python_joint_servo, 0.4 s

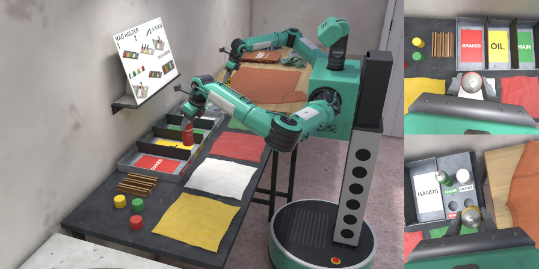R joints 111 49 -104 102 -92 77 -127, 651 -265 196, 35 0 -94, 1 -100 0, 44. L joints 129 76 -113 103 95 -79 18, 586 470 252, 41 -7 -91, -17 -99 1, 44. Torso joints 553. Base. Camera 18 1691 922, 33 -82 -47, -93 -36 -3
right.servo_j([1.945, 0.861, -1.808, 1.787, -1.611, 1.350, -2.220])
right.gripper.move(0.044)
left.servo_j([2.247, 1.320, -1.970, 1.802, 1.664, -1.373, 0.307])
left.gripper.move(0.044)
torso.move(0.553)
base.move(0.000, 0.000, 0.000)

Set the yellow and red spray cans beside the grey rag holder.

right.servo_j([1.912, 0.827, -1.814, 1.755, -1.633, 1.324, -2.211])
right.gripper.move(0.040)
left.servo_j([2.247, 1.321, -1.970, 1.800, 1.665, -1.372, 0.304])
left.gripper.move(0.040)
base.move(0.000, -0.001, 0.000)
